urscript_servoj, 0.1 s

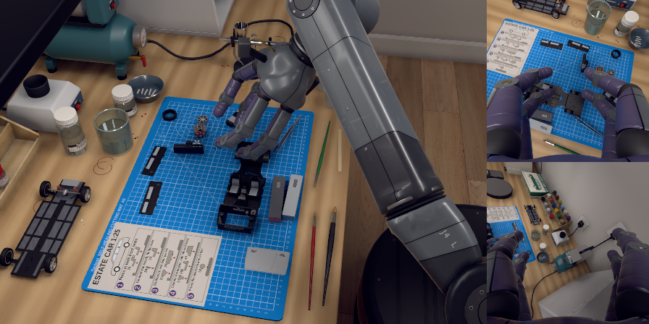R joints 60 34 -26 104 70 -82 62, 767 -113 426, 56 60 -57, 83 -42 38, 151, tips 22 -87 176, 22 87 176, -22 87 176, -22 -87 176. L joints 26 40 -32 129 -161 101 -32, 578 147 94, 59 17 -79, 27 -96 0, 53, tips 22 36 176, 22 -36 176, -22 -37 176, -22 37 176. Torso joints 545. Camera 421 814 726, 14 -68 -72, -98 -18 -2
servoj([1.0545, 0.5967, -0.4596, 1.8169, 1.2175, -1.4309, 1.0903]) # right
rq_move(0) # right
set_thumb([0.022, -0.087, 0.176]) # right
set_index([0.022, 0.087, 0.176]) # right
set_middle([-0.022, 0.087, 0.176]) # right
set_ring([-0.022, -0.087, 0.176]) # right
servoj([0.4479, 0.7011, -0.5640, 2.2481, -2.8107, 1.7714, -0.5649]) # left
rq_move(165) # left
set_thumb([0.022, 0.036, 0.176]) # left
set_index([0.022, -0.036, 0.176]) # left
set_middle([-0.022, -0.037, 0.176]) # left
set_ring([-0.022, 0.037, 0.176]) # left
set_torso([0.545])

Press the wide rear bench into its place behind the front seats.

servoj([1.0541, 0.5967, -0.4589, 1.8167, 1.2184, -1.4308, 1.0896]) # right
servoj([0.6187, 0.6231, -0.7370, 2.1859, -2.8631, 1.9231, -0.2993]) # left
set_thumb([0.022, 0.037, 0.176]) # left
set_middle([-0.022, -0.036, 0.176]) # left
set_ring([-0.022, 0.036, 0.176]) # left
